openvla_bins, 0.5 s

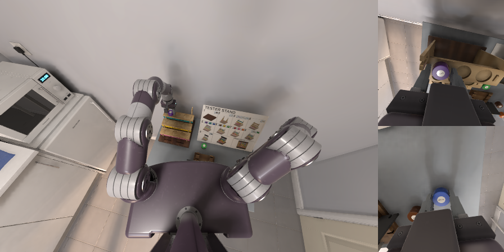R 350 293 870, 0 49 87, 97 20 -12, 41. L -136 -103 932, 0 50 87, 97 19 -11, 49. Base. Head 0 60. Camera 926, 0 -50 -87

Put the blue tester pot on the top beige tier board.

127 126 127 128 128 128 94 127 124 116 128 128 128 133 128 128 128 128 128
